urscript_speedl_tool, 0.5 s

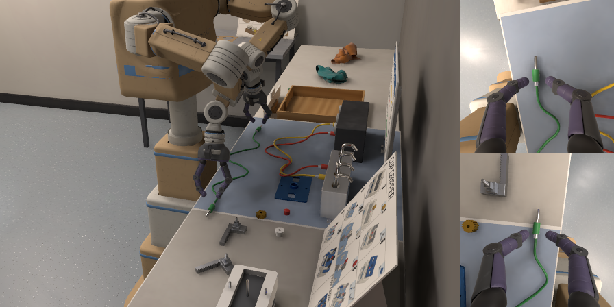R -71 732 1171, -9 94 -34, -97 0 24, 28, tips 0 -22 146, 0 22 147. L 93 734 1701, 13 94 30, 91 0 -41, 28, tips 0 22 146, 0 -22 147. Base. Camera 1647, -1 46 89, 100 2 0

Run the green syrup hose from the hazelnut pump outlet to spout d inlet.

speedl(in_tool([0.001, 0.006, 0.017, -0.01, 0.01, 0.03]), a=5) # right
rq_move(199) # right
set_thumb([0.000, 0.000, 0.000]) # right
set_index([0.000, 0.000, 0.000]) # right
speedl(in_tool([-0.004, -0.004, 0.013, 0.01, -0.01, -0.02]), a=5) # left
rq_move(199) # left
set_thumb([0.000, 0.000, 0.000]) # left
set_index([0.000, 0.000, 0.000]) # left
set_base([0.000, 0.000, 0.000])
